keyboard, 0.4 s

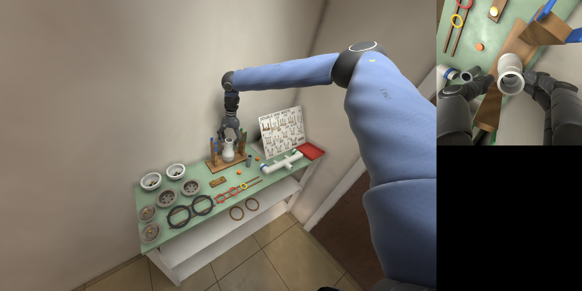R 67 540 728, 0 100 0, -83 -1 56, 59, tips 0 -41 177, 15 40 178, -15 40 178. Base. Head -8 38. Camera 716, 0 62 78, 100 0 0

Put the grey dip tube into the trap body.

> d13 r40 s5 q6 x18 thumb 0 6 -1 index 0 -5 -1 middle 0 -6 -1
